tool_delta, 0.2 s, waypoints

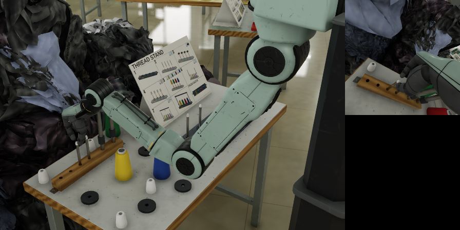R -342 788 1172, -6 100 5, -73 -8 68, 9, tips 20 37 148, 21 76 150, 8 52 90, -13 48 79. Camera 1695, -1 51 86, 100 1 0

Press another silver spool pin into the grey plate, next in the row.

R500499521500500500499t500498499i500501499m500500500r500501500
